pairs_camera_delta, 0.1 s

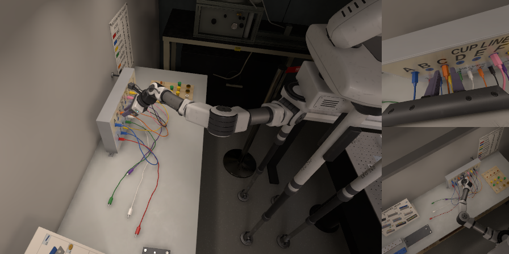R -319 -73 1091, -77 37 51, 10 -73 68, 25. Base. Camera 1760, 9 -67 -74

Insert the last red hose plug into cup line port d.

position x=+20 y=-10 z=-26 rotation rx=+0.1 ry=-1.0 rz=-1.1 grip=+4 | base forward=+0 left=+0 turn_left=+0.0
